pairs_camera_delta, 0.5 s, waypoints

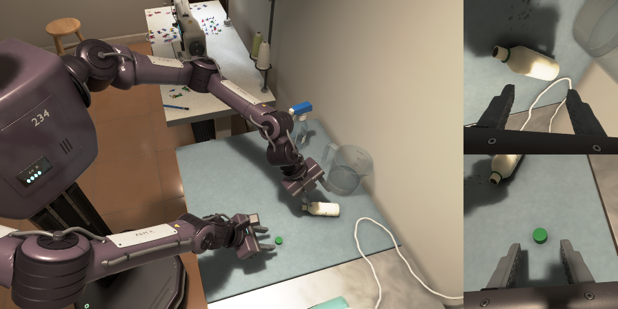R 101 244 857, 72 26 64, 28 74 -61, 45. L 259 123 895, 60 60 52, 75 -66 -10, 60. Camera 867, -1 -64 -77

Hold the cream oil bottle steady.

R: position x=+0 y=+0 z=+0 rotation rx=+0.1 ry=+0.1 rz=+0.1 | L: position x=+10 y=+10 z=+9 rotation rx=-21.6 ry=-36.7 rz=-23.9
